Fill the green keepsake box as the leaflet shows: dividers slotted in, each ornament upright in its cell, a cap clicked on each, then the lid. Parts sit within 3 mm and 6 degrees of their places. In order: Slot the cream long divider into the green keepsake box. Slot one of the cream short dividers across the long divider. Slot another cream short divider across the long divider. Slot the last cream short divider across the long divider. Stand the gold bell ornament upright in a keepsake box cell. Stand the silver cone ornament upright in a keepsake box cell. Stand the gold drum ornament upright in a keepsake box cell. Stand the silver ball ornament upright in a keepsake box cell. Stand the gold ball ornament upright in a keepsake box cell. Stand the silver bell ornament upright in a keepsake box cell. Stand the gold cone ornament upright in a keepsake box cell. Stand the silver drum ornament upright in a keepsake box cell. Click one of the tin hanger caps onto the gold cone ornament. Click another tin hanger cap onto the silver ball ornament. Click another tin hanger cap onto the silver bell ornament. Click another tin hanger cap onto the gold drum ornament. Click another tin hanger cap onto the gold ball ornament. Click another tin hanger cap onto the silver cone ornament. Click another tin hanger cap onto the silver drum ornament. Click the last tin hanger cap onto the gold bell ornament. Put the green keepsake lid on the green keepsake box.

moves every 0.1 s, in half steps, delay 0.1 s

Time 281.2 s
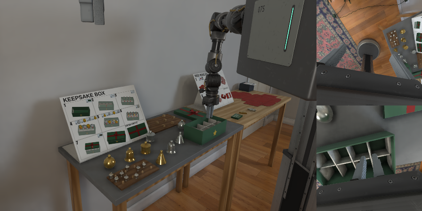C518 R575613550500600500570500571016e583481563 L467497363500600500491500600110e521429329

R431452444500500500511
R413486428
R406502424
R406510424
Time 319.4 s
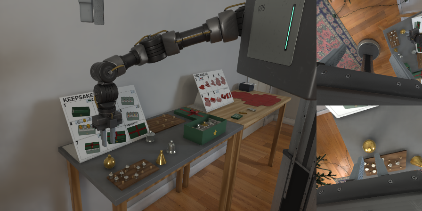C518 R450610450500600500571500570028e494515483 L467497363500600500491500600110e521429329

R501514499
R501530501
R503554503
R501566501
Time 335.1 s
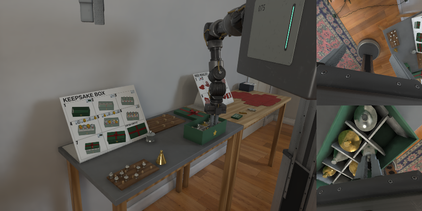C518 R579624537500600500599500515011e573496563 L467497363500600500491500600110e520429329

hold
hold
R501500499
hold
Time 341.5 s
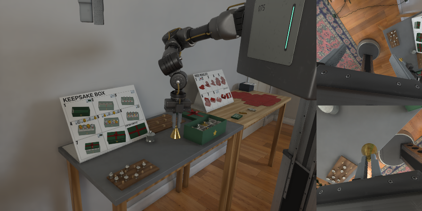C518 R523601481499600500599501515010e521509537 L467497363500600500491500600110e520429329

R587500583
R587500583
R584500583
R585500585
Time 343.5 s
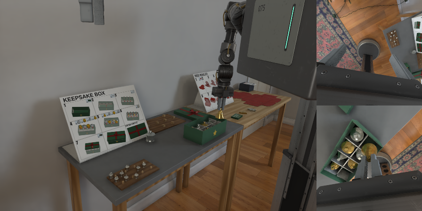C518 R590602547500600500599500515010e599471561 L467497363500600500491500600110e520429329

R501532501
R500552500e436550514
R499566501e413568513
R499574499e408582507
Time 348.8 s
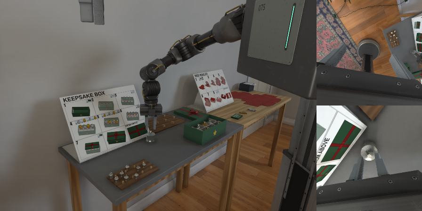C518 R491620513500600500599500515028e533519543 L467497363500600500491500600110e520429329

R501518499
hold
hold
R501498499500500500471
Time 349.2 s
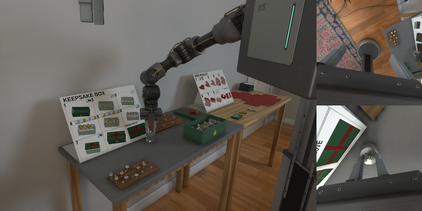C518 R491625513500600500599500515028e533522541 L467497363500600500491500600110e520429329

hold
hold
hold
R501500499
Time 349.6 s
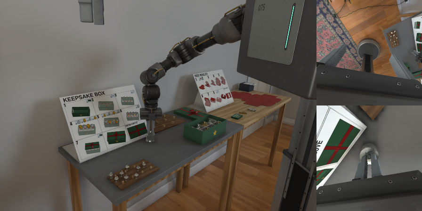C518 R491625513500600500599500515010e533522541 L467497363500600500491500600110e520429329

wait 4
R501500501
hold
hold
R501486499
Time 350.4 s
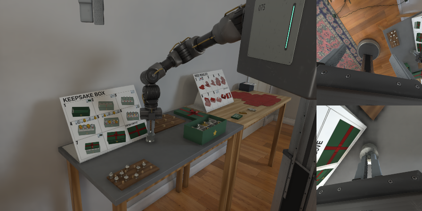C518 R491625513500600500599500515010e533522541 L467497363500600500491500600110e520429329

R503470500
R504440499
R511414498
R530398499
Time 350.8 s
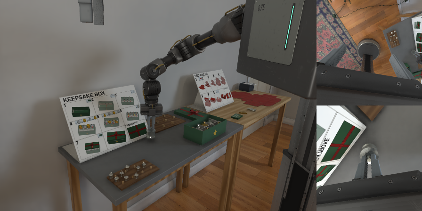C518 R491617513500600500599500515010e534519543 L467497363500600500491500600110e520429329

R552400500500502500500
R579416502500512500500
R599440503499522499500
R613470503499526499500
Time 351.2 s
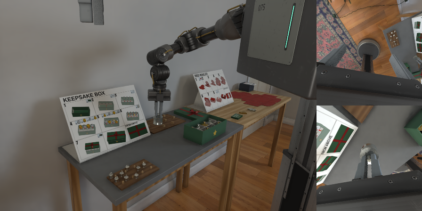C518 R500600513499600501599501512010e542508551 L467497363500600500491500600110e520429329

R620492502499524499500
R623506502499522499500
R623512502499522499500
R622516504500522500500
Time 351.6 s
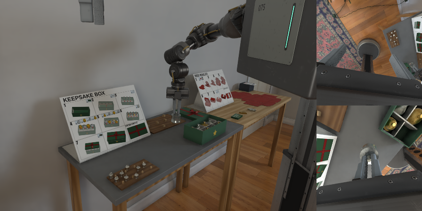C518 R526598514499600500600501493010e556502558 L467497363500600500491500600110e520429329

R619516504500522500500
R616516503499520499500
R600512502499518499500
R574508502500512500500
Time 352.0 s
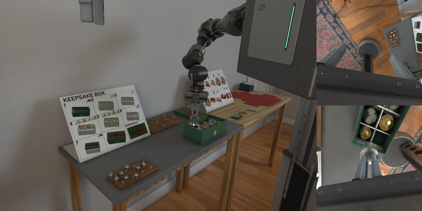C518 R550601515500600500598500479010e567495562 L467497363500600500491500600110e520429329

R548506501500508500500
R524502499
hold
hold
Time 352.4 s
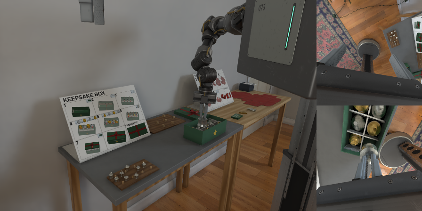C518 R558602515500600500597500474010e571491563 L467497363500600500491500600110e520429329

hold
R500516500
R500532500
R500554500
R499566499
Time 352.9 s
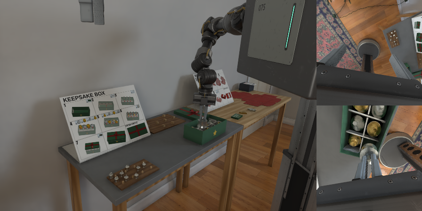C518 R558605515500600500597500474010e570493562 L467497363500600500491500600110e520429329

R500572497
R501568499e478550488
R501554499
R499536499
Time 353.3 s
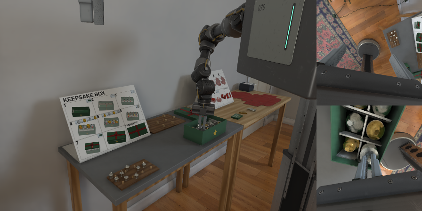C518 R558619515500600500597500474010e567504561 L467497363500600500491500600110e520429329

R503518497
R503506497500500500514
R501502499500500500510
hold
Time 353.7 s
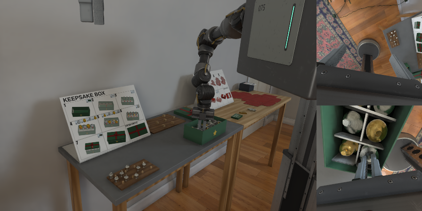C518 R558624515500600500597500474010e565507560 L467497363500600500491500600110e520429329

hold
hold
hold
hold
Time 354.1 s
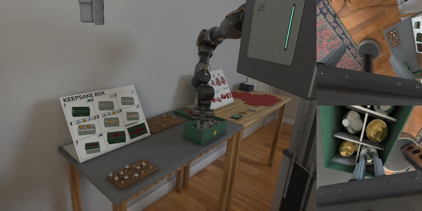C518 R558624515500600500597500474020e565507559 L467497363500600500491500600110e520429329

hold
R501486499
R501468499
R501436499
R497414494
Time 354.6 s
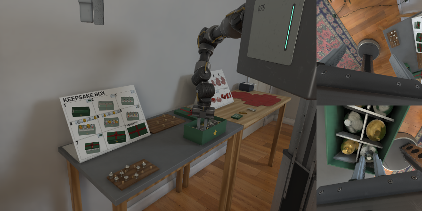C518 R558620515500600500597500474020e566505560 L467497363500600500491500600110e520429329

R475414474
R451434450500500500503
R426466433
R413494422
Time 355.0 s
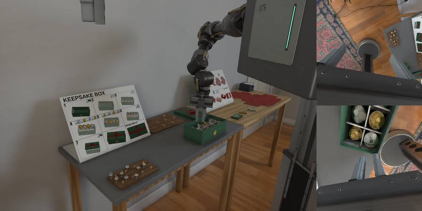C518 R552605509499600500597500474023e566499561 L468497363499600500491500600110e520429329

R406510415
R406514415
R408512414e382560421
R411512414e379534416
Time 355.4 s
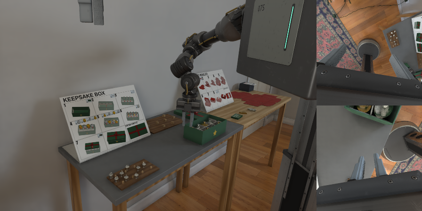C518 R536606495500600499597500474023e546514552 L467497363500600500491500600110e520429329

R411512414e381512412
R411512414e388498410
R409510415e401494409
R411510417e419502411
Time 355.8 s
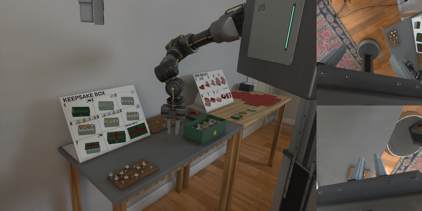C518 R515609476500600500597500474023e523519535 L467497363500600500491500600110e520429329

R413510417e433508412
R415510418
R417510421
R426510430
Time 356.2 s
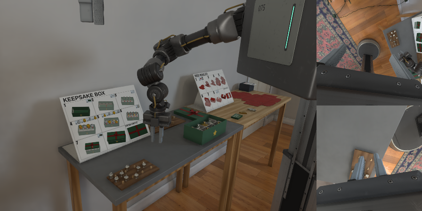C518 R497612459500600500597500474023e508519517 L467497363500600500491500600110e520429329

R444506446
R464504465
R485502484
hold
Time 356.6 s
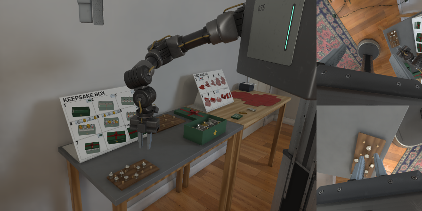C518 R487613450500600500597500474023e502521504 L467497362500600500491500600110e520429329

hold
hold
hold
R501510499
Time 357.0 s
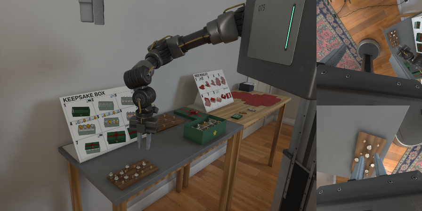C518 R486613450500600500597500474023e502521503 L467497363500600500491500600110e520429329

R503526500
R503552500
R501572501
R500578500
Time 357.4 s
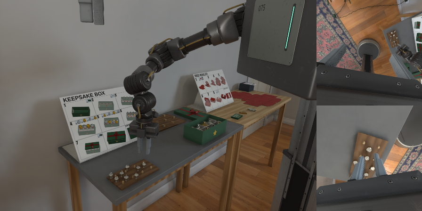C518 R486621450500600500597500474023e503524502 L467497363500600500491500600110e520429329

R500568500
R500550500
R501532499
R501516499e500502494
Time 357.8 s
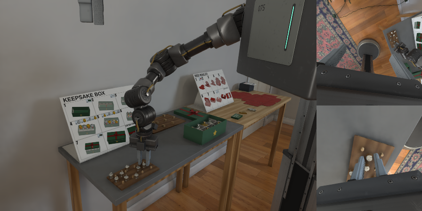C518 R486633450500600500597500474023e505532499 L467497363500600500491500600110e520429329

hold
R500498500
R503498500500500500476
hold
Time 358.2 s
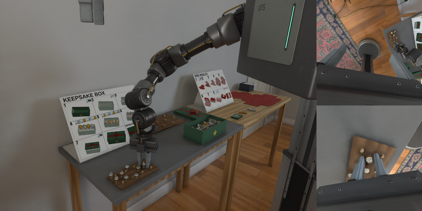C518 R486635450500600500597500474023e505532498 L467497363500600500491500600110e520429329

R501500499
hold
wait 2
R500486500
R501470499
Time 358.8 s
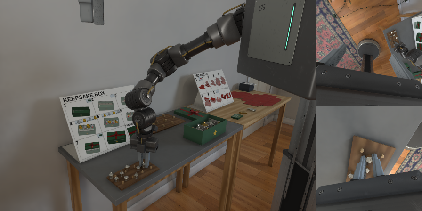C518 R486634450500600500597500474016e505532498 L467497363500600500491500600110e520429329

R501440501
R507414504
R519398518
R539404535501498499500e493434551
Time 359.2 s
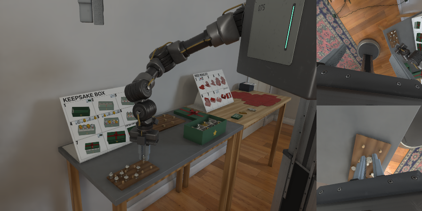C518 R487624450499600499597500474016e504527502 L467497363500600500491500600110e520429329

R561428556501492499500e505436567
R577454573501488499500e525454579
R588480582501486499500e546482586
R591494585499488499500e558490588
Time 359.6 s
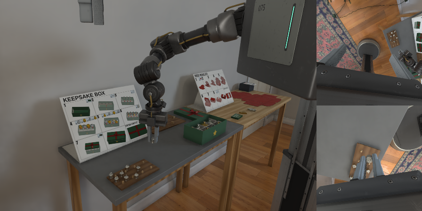C518 R497609460499600500598501478016e505516515 L467497362500600500491500600110e520429329

R591504585499488499500
R589504583500488500500
R590504580500488500500
R590504580501488499500
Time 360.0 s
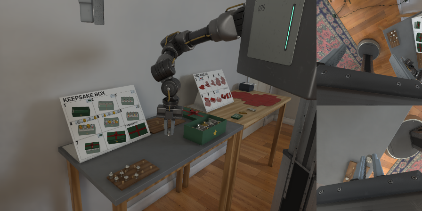C518 R515609477499600500599501487016e518514532 L467497363500600500491500600110e520429329

R588504582501488499500
R588504582500488500500
R588504582500488500500
R588504582500488500500
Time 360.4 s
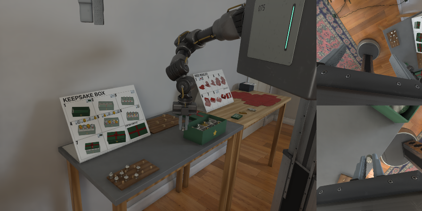C518 R533610494500600500600500496016e538511548 L467497363500600500491500600110e520429329

R588502582500488500500
R588502582499488501500
R587502580499488501500
R588502582500488500500
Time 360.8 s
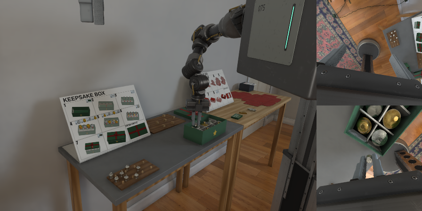C518 R551610510500600500600500504016e561501560 L467497363500600500491500600110e520429329

R588502582500488500500
R588504582500488500500
R587504583499488501500
R588502582499488501500
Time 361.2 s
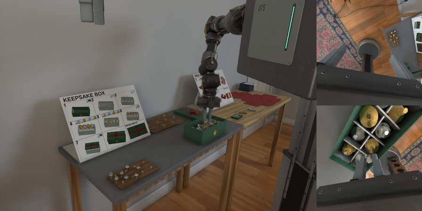C518 R566611525500600500599500511016e576489563 L467497363500600500491500600110e520429329

R581502577501488501500
R573502569501490501500
R555502550500492500500
R534500531
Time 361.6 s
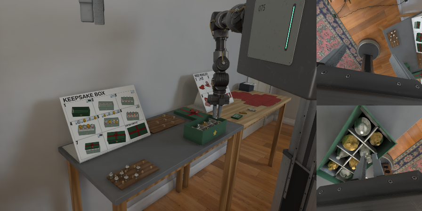C518 R585612543500600500598500520016e581482563 L467497363500600500491500600110e520429329

R515500513501498499500
hold
hold
hold
